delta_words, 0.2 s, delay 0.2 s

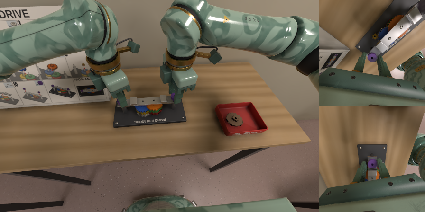R 49 317 264, 0 100 0, 32 0 -95, 32. L -121 314 247, 0 100 0, 58 0 -82, 33. Base. Camera 402, 0 82 57, 100 0 0

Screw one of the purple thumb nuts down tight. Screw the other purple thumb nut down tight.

R right 1 up 4 near 1 ccw 55 L right 1 up 1 near 1 ccw 55 B500500500
